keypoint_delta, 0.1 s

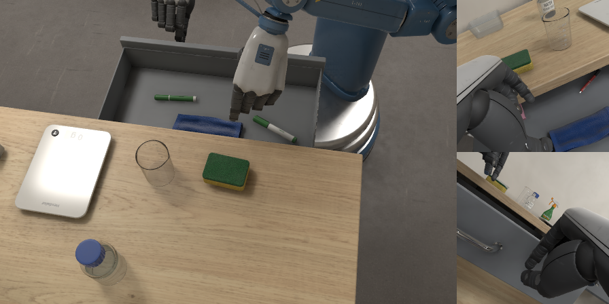R -199 1003 896, -11 77 -63, -13 -64 -76, 0, tips 21 54 177, 23 79 179, 9 61 106, -15 57 94, -30 55 85. L -27 886 600, -26 96 4, 17 1 99, 47, tips 21 -20 176, 21 -113 178, 8 -62 105, -14 -57 93, -31 -56 85. Camera 1816, -5 89 46, 100 5 0

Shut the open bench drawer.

R498503482500500500500500500t500500500i500500500m499500500r500500500l500500500 L499501499t500500500i500500500m500500500r500500500l500500500
